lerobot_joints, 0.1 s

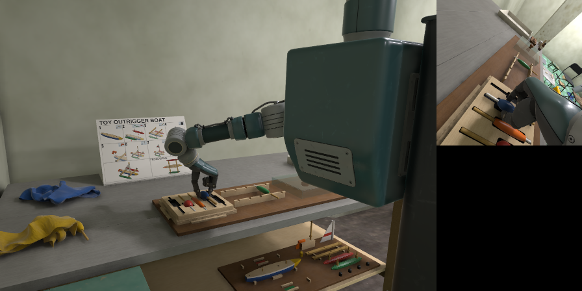R joints 76 0 -95 50 60 -107 145, 615 -18 55, 3 -1 -100, -7 -100 0, 11, tips 15 28 124, 15 64 126, 7 44 66, -10 41 59, -22 40 54. Torso joints 709. Base. Camera -253 473 422, 83 -52 -20, -53 -85 1
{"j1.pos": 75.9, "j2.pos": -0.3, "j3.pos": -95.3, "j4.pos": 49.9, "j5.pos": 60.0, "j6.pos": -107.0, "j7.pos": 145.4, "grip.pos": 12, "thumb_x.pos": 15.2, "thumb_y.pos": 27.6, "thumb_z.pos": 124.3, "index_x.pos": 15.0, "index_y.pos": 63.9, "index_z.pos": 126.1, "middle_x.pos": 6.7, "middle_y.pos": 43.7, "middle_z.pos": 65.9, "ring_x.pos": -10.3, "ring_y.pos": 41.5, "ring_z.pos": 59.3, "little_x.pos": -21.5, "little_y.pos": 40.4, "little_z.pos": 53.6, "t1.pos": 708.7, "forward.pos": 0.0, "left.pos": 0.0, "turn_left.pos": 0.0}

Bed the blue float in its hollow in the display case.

{"j1.pos": 75.9, "j2.pos": -0.3, "j3.pos": -95.3, "j4.pos": 49.9, "j5.pos": 60.0, "j6.pos": -107.0, "j7.pos": 145.4, "grip.pos": 13, "thumb_x.pos": 15.8, "thumb_y.pos": 26.6, "thumb_z.pos": 124.3, "index_x.pos": 15.0, "index_y.pos": 65.0, "index_z.pos": 126.1, "middle_x.pos": 6.6, "middle_y.pos": 43.7, "middle_z.pos": 65.7, "ring_x.pos": -10.5, "ring_y.pos": 41.7, "ring_z.pos": 59.1, "little_x.pos": -20.8, "little_y.pos": 40.4, "little_z.pos": 54.1, "t1.pos": 708.7, "forward.pos": 0.0, "left.pos": -0.1, "turn_left.pos": 0.0}
